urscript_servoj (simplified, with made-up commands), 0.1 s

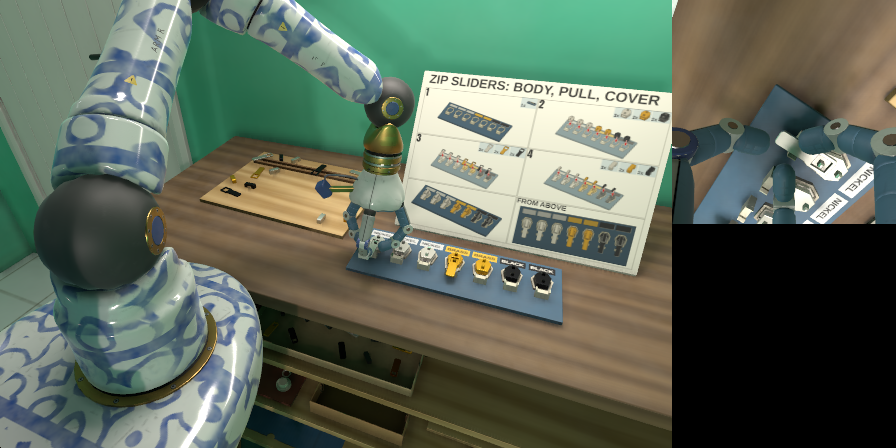R joints -23 51 -63 115 49 59 -69, 399 -164 31, -16 3 -99, 99 5 -16, 26, tips 0 -21 133, 18 11 133, -18 11 133. Torso joints 515. Base. Camera -166 -344 496, 76 33 -57, 39 -92 -2
servoj([-0.4038, 0.8933, -1.0973, 2.0024, 0.8591, 1.0357, -1.2054])
rq_move(209)
set_thumb([0.000, -0.021, 0.133])
set_index([0.018, 0.011, 0.133])
set_middle([-0.018, 0.011, 0.133])
set_torso([0.515])
set_base([0.000, 0.000, 0.0000])

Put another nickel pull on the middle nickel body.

servoj([-0.4545, 0.8852, -1.1375, 1.9879, 0.8475, 1.0816, -1.1513])
rq_move(207)
set_thumb([0.000, -0.022, 0.133])
set_index([0.019, 0.011, 0.133])
set_middle([-0.019, 0.010, 0.133])
